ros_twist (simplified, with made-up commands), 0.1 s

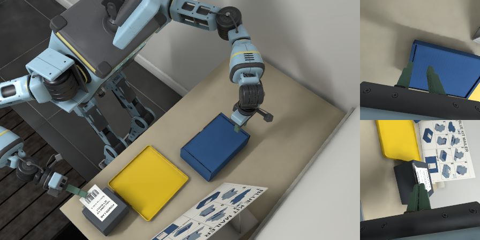R 320 -459 92, 89 30 -35, 37 -2 93, 0. L 621 96 137, 1 1 -100, -12 -99 -1, 31. Base. Camera 822 -627 1330, -29 43 -86, 80 60 3

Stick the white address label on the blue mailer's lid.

right_twist: {linear: {x: -0.012, y: -0.004, z: 0.124}, angular: {x: 0.00, y: -0.03, z: -0.01}}
right_gripper: {position: 0.003}
left_twist: {linear: {x: 0.000, y: 0.000, z: 0.000}, angular: {x: 0.00, y: 0.00, z: 0.00}}
left_gripper: {position: 0.031}
cmd_vel: {linear: {x: 0.000, y: 0.000}, angular: {z: 0.00}}
